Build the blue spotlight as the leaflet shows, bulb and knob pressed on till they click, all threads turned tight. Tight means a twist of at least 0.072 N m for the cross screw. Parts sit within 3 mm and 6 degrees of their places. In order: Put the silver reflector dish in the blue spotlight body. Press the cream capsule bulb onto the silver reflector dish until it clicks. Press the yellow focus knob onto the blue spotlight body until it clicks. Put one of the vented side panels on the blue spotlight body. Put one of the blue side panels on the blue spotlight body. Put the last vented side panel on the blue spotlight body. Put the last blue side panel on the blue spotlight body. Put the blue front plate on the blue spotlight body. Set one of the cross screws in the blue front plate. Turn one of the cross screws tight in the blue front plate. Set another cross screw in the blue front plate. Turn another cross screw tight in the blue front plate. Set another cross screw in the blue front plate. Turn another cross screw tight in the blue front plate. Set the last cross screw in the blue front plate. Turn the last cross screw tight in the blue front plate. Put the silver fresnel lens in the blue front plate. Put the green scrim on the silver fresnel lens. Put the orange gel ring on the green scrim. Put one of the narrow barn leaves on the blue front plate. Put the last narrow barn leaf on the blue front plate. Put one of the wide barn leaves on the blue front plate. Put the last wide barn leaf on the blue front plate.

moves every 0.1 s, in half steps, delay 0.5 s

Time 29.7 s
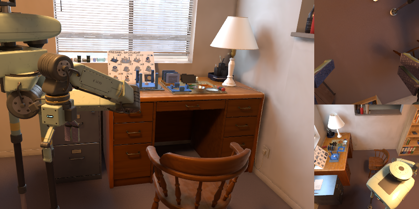C517 R442589432500600500519500598120e482570502

B567491529
B570492529
B571492529
B572491530
B572491531
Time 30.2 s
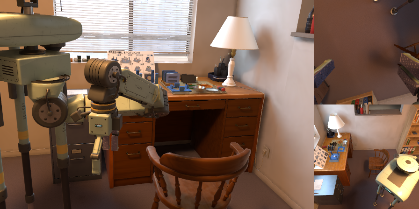C517 R476589420500600500509500600120e509570494

B574491531
B574491531
B574490531
B575490532
B576490532
